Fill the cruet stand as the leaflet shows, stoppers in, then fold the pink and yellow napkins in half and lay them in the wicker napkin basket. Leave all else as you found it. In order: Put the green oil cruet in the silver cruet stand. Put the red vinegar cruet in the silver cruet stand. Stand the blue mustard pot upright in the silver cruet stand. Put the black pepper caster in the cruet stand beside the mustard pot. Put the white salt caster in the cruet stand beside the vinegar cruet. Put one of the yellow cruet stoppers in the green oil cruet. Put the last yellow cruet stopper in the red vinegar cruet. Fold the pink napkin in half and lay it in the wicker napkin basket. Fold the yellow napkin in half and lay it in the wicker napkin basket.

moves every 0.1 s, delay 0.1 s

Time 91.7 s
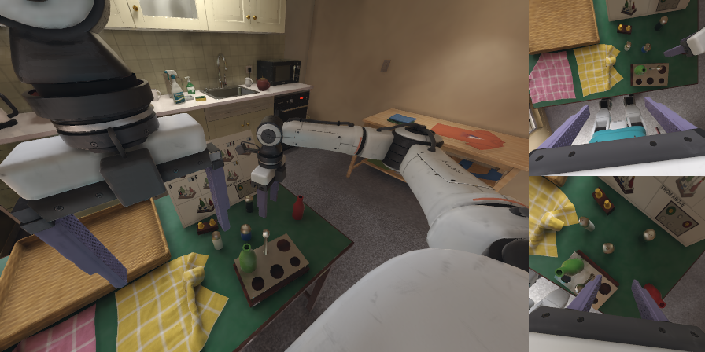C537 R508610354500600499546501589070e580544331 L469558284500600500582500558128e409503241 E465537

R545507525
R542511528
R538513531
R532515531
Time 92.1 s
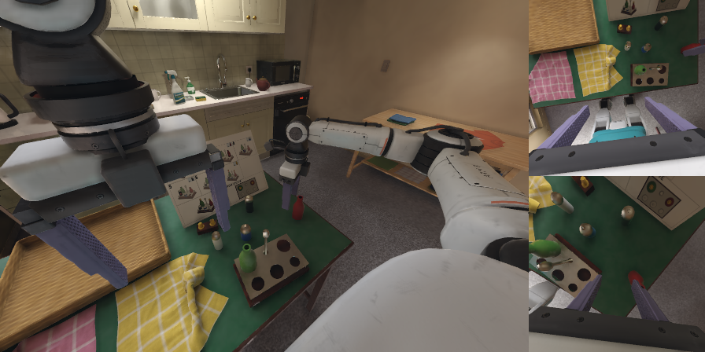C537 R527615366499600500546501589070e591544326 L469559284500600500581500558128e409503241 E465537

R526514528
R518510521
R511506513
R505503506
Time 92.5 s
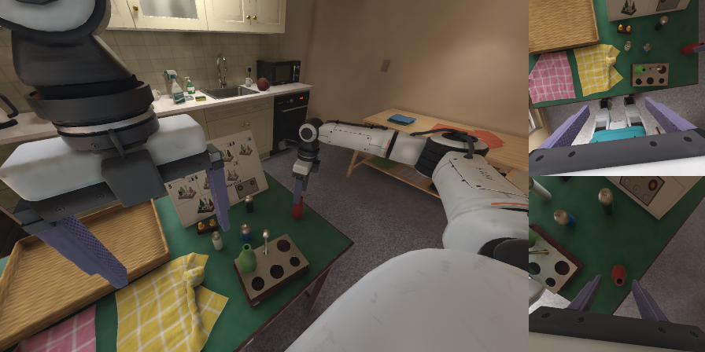C537 R536619375499600499546501589070e591545325 L469559284500600500581500558128e409503241 E465537

hold
hold
hold
hold
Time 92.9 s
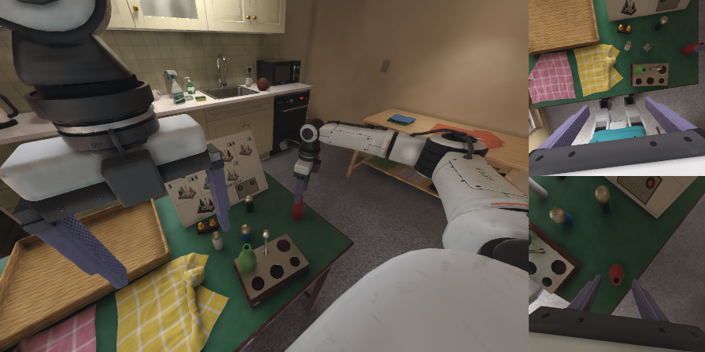C537 R536620376500600500546500589070e591545325 L469559284500600500581500558128e409503241 E465537

R500506499500500500492
R500514499
R500525500
R500532500e496505502
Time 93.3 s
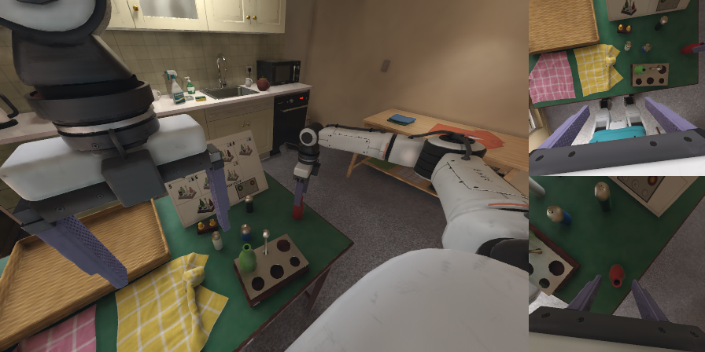C537 R536626376500600500546500589064e591547325 L469559284500600500582500558128e409503241 E465537

R500532499500500500496
R500526500
R500520500
R500513501
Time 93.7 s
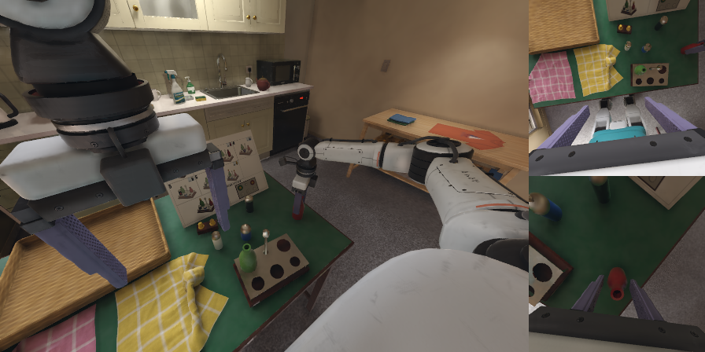C537 R536637376500600500546500589060e589549326 L469558284500600500582500558128e409503241 E465537

R500507500
hold
hold
R500499500500500500492
hold
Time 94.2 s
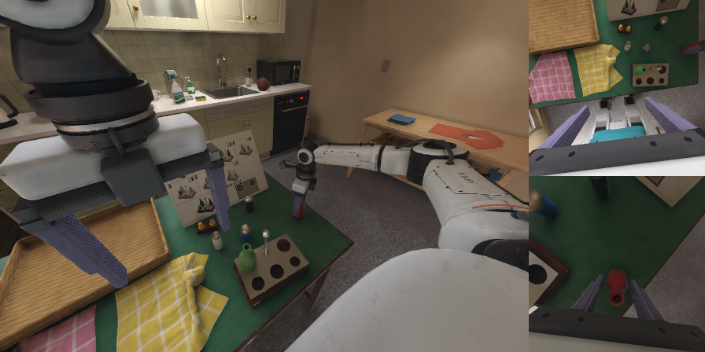C537 R536639376500600500546500589060e589550326 L469558284500600500582500558128e409503241 E465537

hold
hold
R500500500500500500492
hold
R500500500500500500492
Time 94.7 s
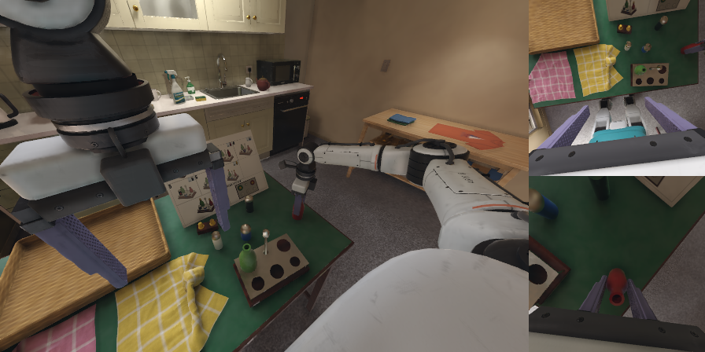C537 R536639376500600500546500589046e589550326 L469558284500600500582500558128e409503241 E465537

hold
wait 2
R500495500
R499488499
R496478494
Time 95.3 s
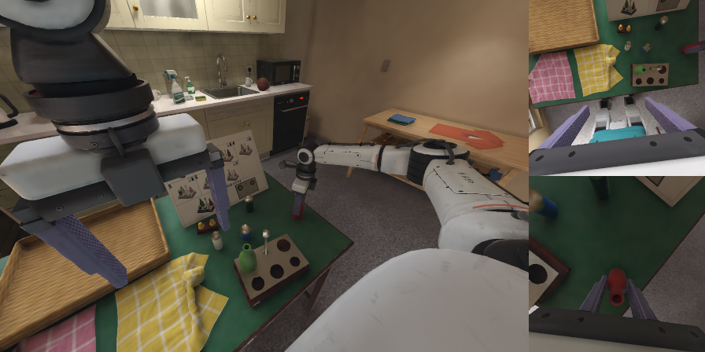C537 R536638375500600500546500589045e589549326 L469558284500600500582500558128e409503241 E465537

R493471486
R488471474
R483476463
R481480458
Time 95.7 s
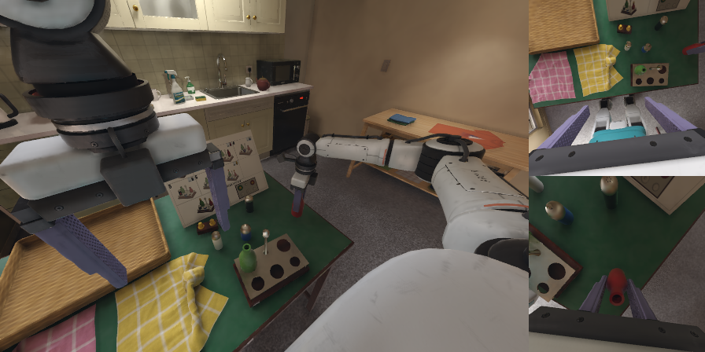C537 R532627367500600500546500589045e593546324 L469558284500600500581500558128e409503241 E465537

R481482457
R480489456
R479495456
R481503460e494499504
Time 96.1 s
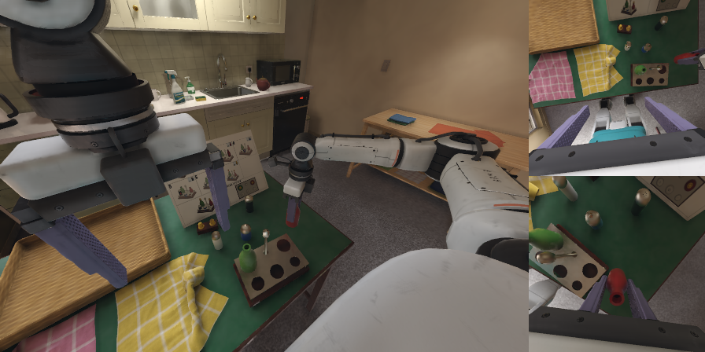C537 R523621348500600500546500589045e594546324 L469558284500600500581500558128e409503241 E465537

R484508466
R489508476
R494506485
R497503494
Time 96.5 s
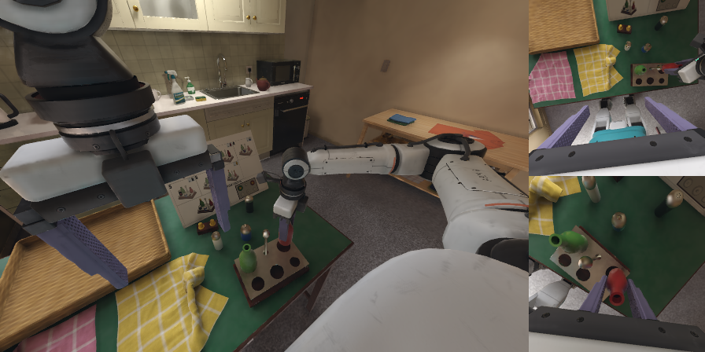C537 R517624335500600500546500589045e591547325 L469559284500600500582500558128e409503241 E465537

hold
hold
hold
R500502500
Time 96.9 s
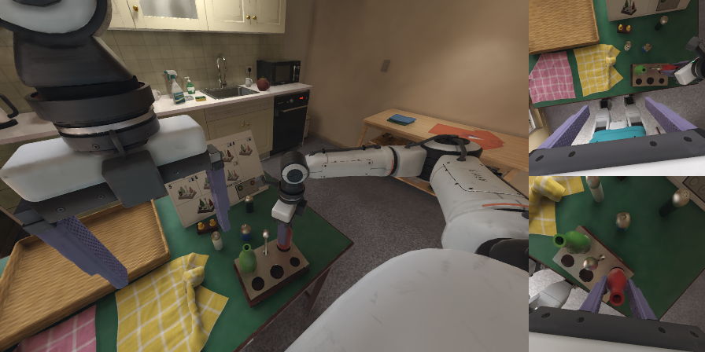C537 R517625334500600500546500589045e591547325 L469559284500600500582500558128e409503241 E465537

R500506500
R500508500
R500507500
R500508500
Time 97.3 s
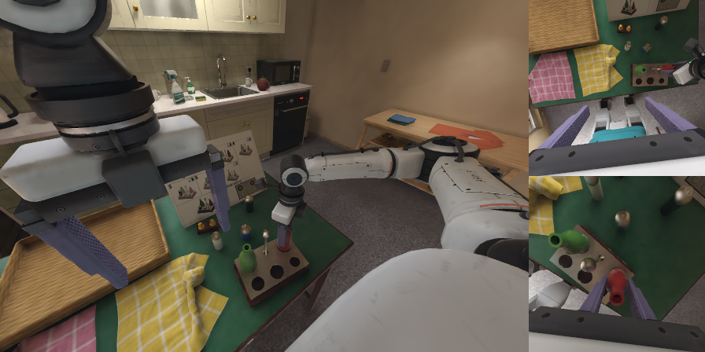C537 R517628334500600500546500589045e590548325 L469559284500600500581500558128e409503241 E465537

R500510500
R500512500
R500513500
R500511500
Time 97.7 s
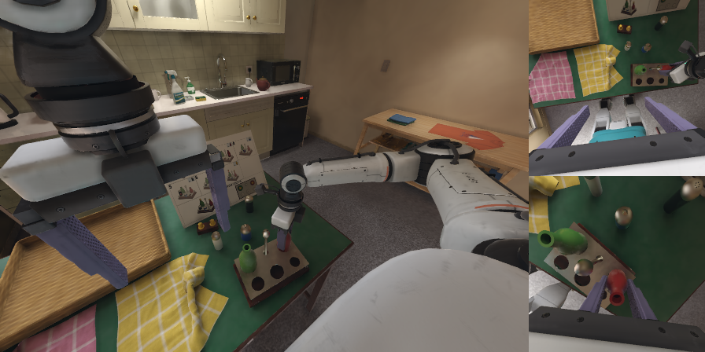C537 R517634334500600500546500589045e590550325 L469559284500600500581500558128e409503241 E465537

R500507500
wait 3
R500501499500500500510
hold
hold
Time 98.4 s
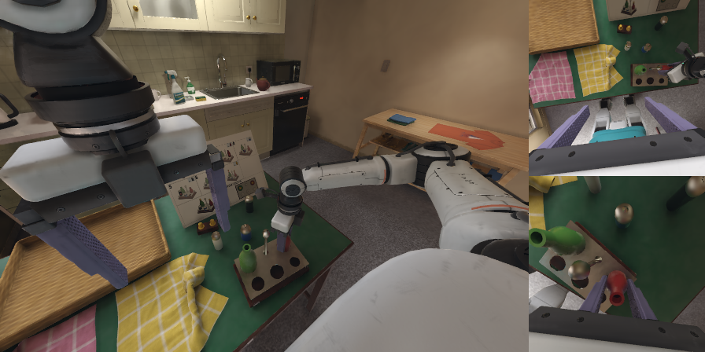C537 R517636334500600500546500589045e589551326 L469559284500600500581500558128e409503241 E465537

hold
hold
hold
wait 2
R500494501 L497499498
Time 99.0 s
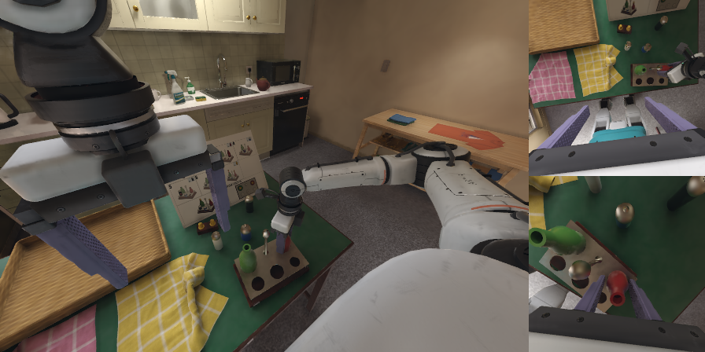C537 R517636334500600500546500589055e589551326 L469559284500600500581500558128e409503241 E465537

R500486501 L492498494
R500473500 L486495490
R500462499 L483494487
R500454500 L485495489
